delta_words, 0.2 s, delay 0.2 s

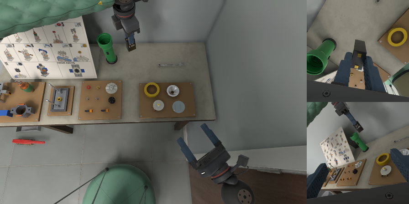R 144 553 72, -52 7 85, 78 43 45, 110. L -80 546 442, 0 100 0, 47 0 -88, 22. Camera 789, 2 95 31, 100 -2 0

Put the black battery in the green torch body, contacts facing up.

R right 0 tipaway 0 L left 95 up 12 away 43 cw 21 close 5
